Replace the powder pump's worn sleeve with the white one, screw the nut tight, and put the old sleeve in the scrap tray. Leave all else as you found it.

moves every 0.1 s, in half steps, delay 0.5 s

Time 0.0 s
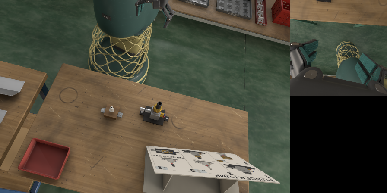C562 R529660422500600500410500543112e420636459

hold
B502500504
B506500516
B512500532
R504502497 B518501546
B522501557
B525501564
R501500503 B527502568
R502500501 B527502569
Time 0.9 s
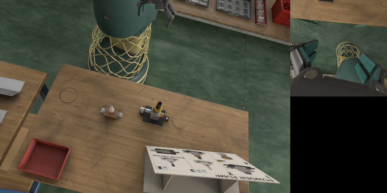C562 R532659422500600499409500540112e422636457

B526502564
B523501555
B518501544
B513500532
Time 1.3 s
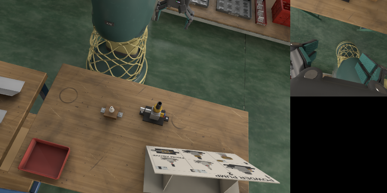C562 R552659421500600500403500524112e435636437

R499500502 B507500516
R496498500
hold
hold
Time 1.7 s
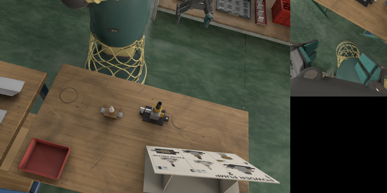C562 R572660423500600500400500505112e455636418

hold
R494504488500542500500
R487510476500584500500
R480516462500598500500
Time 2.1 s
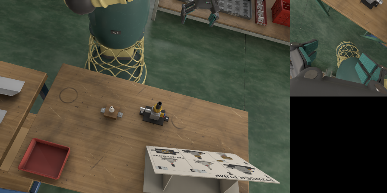C562 R576659425500600500400500501112e462636412

R478522448500598500500
R473524436500598500500
R470526433500598500500
R468528432498598499500
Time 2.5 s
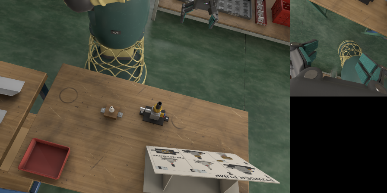C562 R575660423500600500403500523112e460635413

R468530432498598499500
R468528432500598500500
R470526433500596500500e483476523
R471528431498598499500
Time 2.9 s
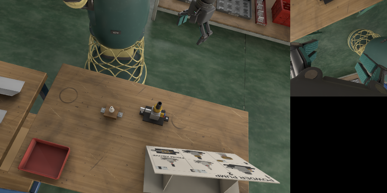C562 R570665411500600500445500584112e453628417

R470528433497598501500
R468528432499596502500
R469528430500598500500
R469528430498598499500
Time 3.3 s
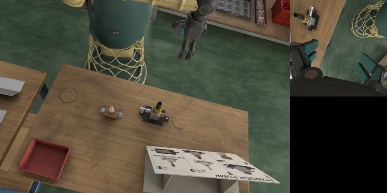C562 R563672396500600501518499598112e446624420

R468526432497598501500
R470526433497598501500e519484520
R470526433497596501500e525488518
R468526432500596500500e526494515
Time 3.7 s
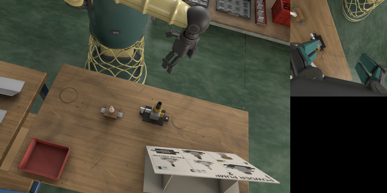C562 R556679380500600501580500560112e445620424

R468526432500598500500e529498509
R473524436497596501500e531498508
R476520444497594501500e522504500
R480516457499590502500e513510491
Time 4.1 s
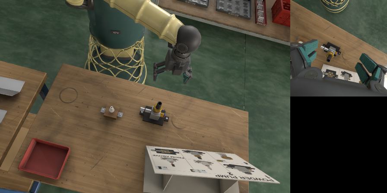C562 R550685365500600500599500488112e447617428

R484514464500588500500
R489510472497592501500
R493504483497594501500
R497502492500566500500
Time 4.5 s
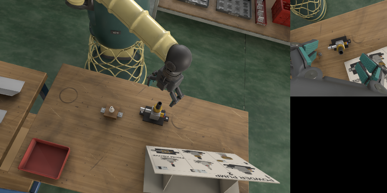C562 R543690350500600500564500424112e453616430

R497502496500528500500
hold
hold
hold
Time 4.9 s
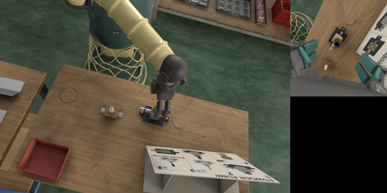C562 R540693343500600500499500400112e458617430

hold
R507516508500500500460e486508487
R516534517500500500460e478514476
R520554518500500500460e474520466
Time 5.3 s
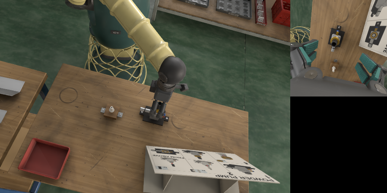C562 R539693342500600500478500402112e462616432

R518568518500500500460e471528458
R511566510500500500476e473532458
R503556504e485524471
R501540503
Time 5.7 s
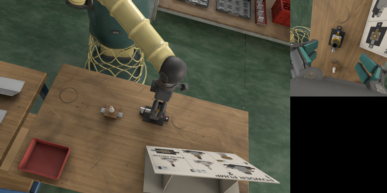C562 R540696344500600500478500402108e461617431

R501524503
R500512500
hold
hold
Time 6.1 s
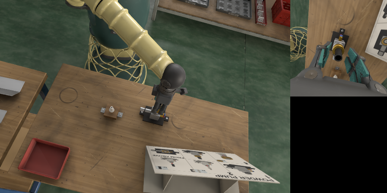C562 R543709346500600500478500402052e455623423

R499498502500500500460
R499498502500500500460
R500500500500500500460
R500500500500500500462
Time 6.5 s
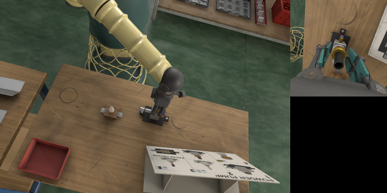C562 R544714346500600500478500402052e455624421

hold
hold
hold
hold
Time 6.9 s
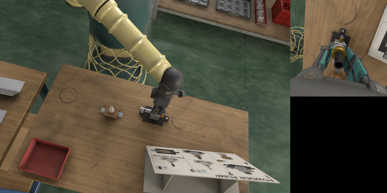C562 R543714346500600500478500402035e455624421

R502500501500484500500
R502500501500464500500
R502502501500436500500e462532464
R502500501500410500500e446548446
R502500501501398498500
R502500501503396499500
R502500501503396499500
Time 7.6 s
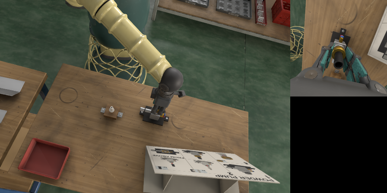C562 R543714346500600500482500402034e454625421

R502500501503396499500
R502500501503398499500
R502500501503398499500
R502500501502398501500
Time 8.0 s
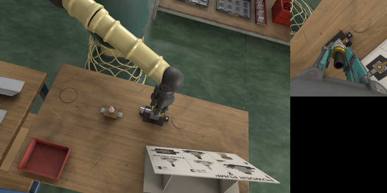C562 R543714346499600499542499409034e445632412

R502500501502398501500
R502500501502402501500e493524486
R502500501500408500500
R502500501500406500500
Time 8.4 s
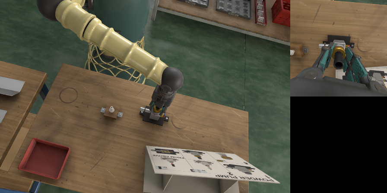C562 R543714346500600499594500466034e439641404

R502500501500400500500
R502500501500398500500
R502500501500398500500
R502500501500398500500
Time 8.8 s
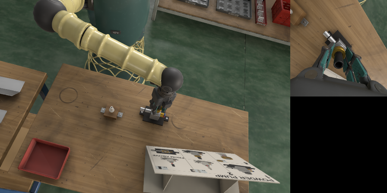C562 R543714346500600500592500540034e436648400

R502500501500396500500
R502500501500396500500
R502500501500398500500
R502500501500398500500
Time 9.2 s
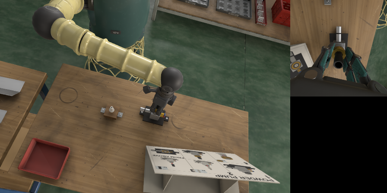C562 R543714346500600499540501592034e434655396

R502500501500398500500
R502500501500398500500
R502500501500396500500
R502500501500396500500
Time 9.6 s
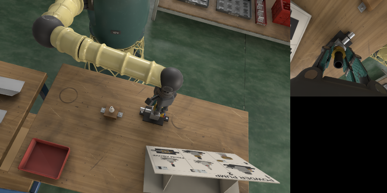C562 R543714346500600499464501593034e432663392

R502500501500398500500
R502500501500398500500
R501500503500398500500
R501500503500428500500
